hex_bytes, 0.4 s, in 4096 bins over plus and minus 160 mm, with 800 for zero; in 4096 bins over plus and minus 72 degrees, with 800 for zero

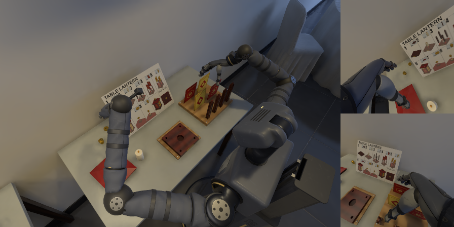R 215 698 776, -33 87 -38, -73 2 68, 96, tips 15 -12 123, 21 106 124, 4 106 125, -13 107 122, -28 104 102. L -244 679 485, 0 100 0, 79 0 -62, 96, tips 15 12 123, 21 -106 124, 4 -106 125, -13 -107 122, -28 -104 102. Base. Camera 1795, 0 79 61, 100 0 0

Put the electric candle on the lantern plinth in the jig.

B6976F9D98958516DC000800800800800800800800800800800800800800800800800800800800800800000800800800800800800800800800800800800800800800800800800
